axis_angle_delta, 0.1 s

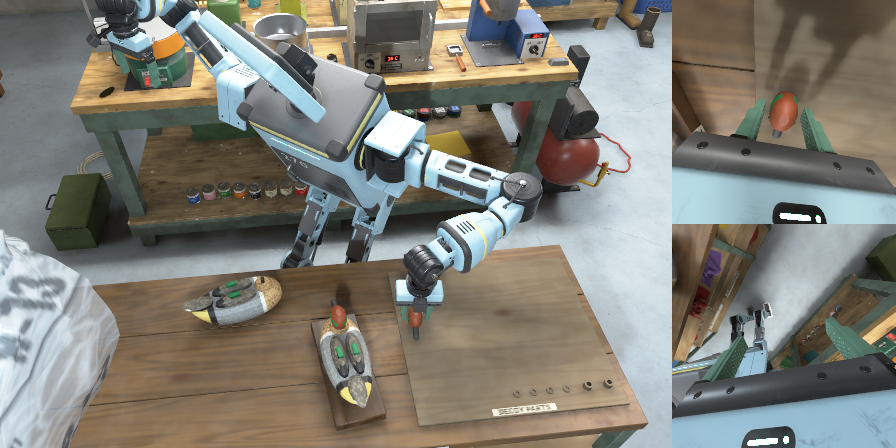R 308 -392 444, 0 0 -100, 0 -100 0, 110. L 311 478 41, 0 0 -100, -54 84 1, 50. Base. Camera 1042 750 1221, -55 -39 -74, -56 83 -1

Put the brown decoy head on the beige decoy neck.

right position: 0.0 0.0 0.0
left position: -0.1 0.1 -0.9; rotation: 0.01 -0.74 0.67 0.1
